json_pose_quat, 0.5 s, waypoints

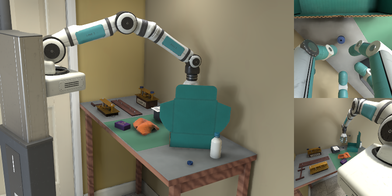R 672 -336 128, 1 0 -100, 27 96 0, 43, tips 0 -30 146, 28 -9 146, 17 24 146, -17 24 146, -60 -20 146. Camera -653 -1302 663, 69 67 -29, 70 -71 2
{"arm": {"position": [0.672, -0.336, 0.128], "rotation": [0.003, 0.136, 0.991, 0.002], "gripper": 0.043, "thumb": [0.000, -0.030, 0.146], "index": [0.028, -0.009, 0.146], "middle": [0.017, 0.024, 0.146], "ring": [-0.017, 0.024, 0.146], "little": [-0.060, -0.020, 0.146]}}

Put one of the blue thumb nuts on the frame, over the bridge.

{"arm": {"position": [0.674, -0.339, 0.091], "rotation": [0.001, 0.129, 0.992, 0.002], "gripper": 0.044, "index": [0.029, -0.009, 0.146], "middle": [0.017, 0.024, 0.147], "ring": [-0.017, 0.025, 0.147], "little": [-0.040, -0.013, 0.147]}}
